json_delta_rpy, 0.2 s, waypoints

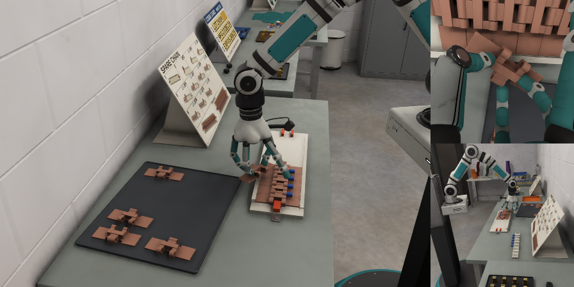R 552 -59 63, -8 7 -99, 93 37 -5, 40, tips 0 -28 147, 102 -33 138, 17 24 147, -16 22 146, -101 -33 138. Base. Camera 764 912 703, -9 -86 -50, -99 11 -2

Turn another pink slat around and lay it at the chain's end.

{"arm": {"position": {"x": -42.5, "y": -36.1, "z": -0.9}, "rotation": {"roll": -1.4, "pitch": 2.4, "yaw": -22.8}, "grip": 0.16, "thumb": {"thumb_x": 0.0, "thumb_y": 2.9, "thumb_z": -1.8}, "index": {"index_x": 0.6, "index_y": -0.2, "index_z": -0.5}, "middle": {"middle_x": -2.3, "middle_y": -3.6, "middle_z": -1.8}, "ring": {"ring_x": 0.0, "ring_y": -1.1, "ring_z": -0.4}, "little": {"little_x": -0.5, "little_y": -0.1, "little_z": 0.0}}}
